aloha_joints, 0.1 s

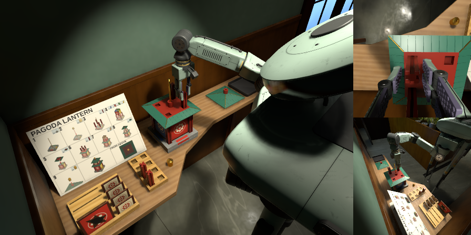R joints 72 105 -73 95 107 -105 34, 686 -190 271, 0 0 -100, 12 99 0, 35. Torso joints 605. Base. Camera 56 422 889, 56 -50 -66, -69 -73 -4
[1.258, 1.833, -1.282, 1.660, 1.865, -1.829, 0.597, 0.29, 0.605, 0.000, 0.000, 0.000]

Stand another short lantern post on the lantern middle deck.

[1.251, 1.868, -1.266, 1.629, 1.894, -1.847, 0.588, 0.29, 0.605, 0.000, 0.000, 0.000]
